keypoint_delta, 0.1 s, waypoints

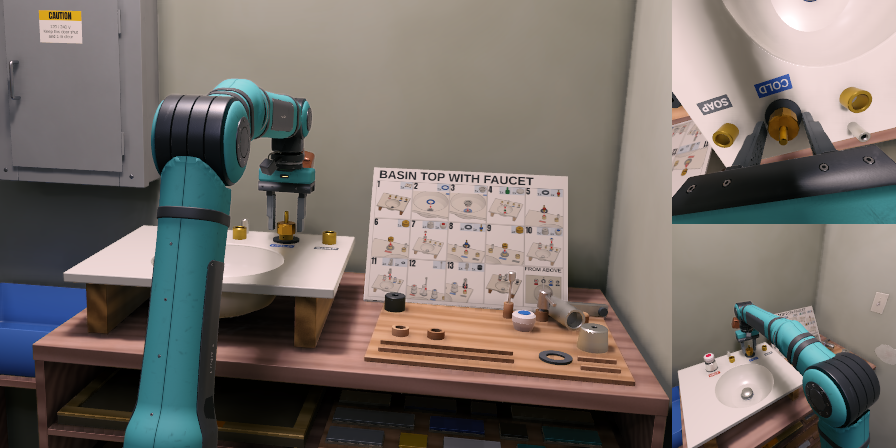R -95 353 1613, 0 100 0, -98 0 18, 50. Base. Camera 1328, 1 21 98, 100 -3 0

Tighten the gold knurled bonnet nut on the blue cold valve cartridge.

R500500499488500556512501448 B500499500
